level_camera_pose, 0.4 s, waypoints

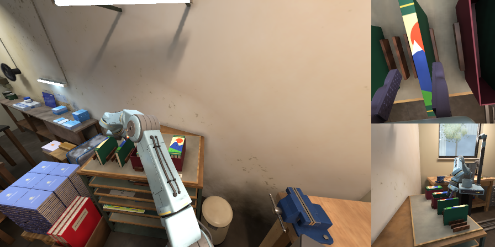R -382 556 720, 6 91 42, 99 0 -13, 44. Camera 735, 0 52 85, 100 0 0
R404639430506591542599500487044

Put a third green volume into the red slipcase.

R402648430504591542599501488031
